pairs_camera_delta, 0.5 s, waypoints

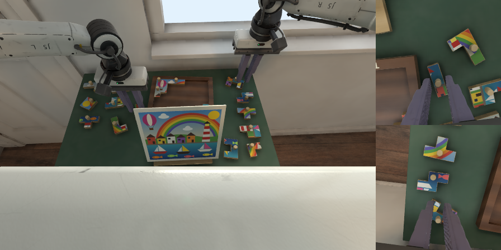R 196 -167 603, 0 47 88, -100 2 -1, 18. L -179 -60 590, -1 47 88, -100 1 -1, 27. Base. Head 0 62. Camera 524, 0 -47 -88

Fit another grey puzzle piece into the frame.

R: position x=+0 y=+0 z=+0 | L: position x=+0 y=+3 z=+6 rotation rx=+0.1 ry=+0.0 rz=+0.0 grip=-27 | base forward=+0 left=+0 turn_left=+0.0 | head pan=-0.1 tilt=-0.1
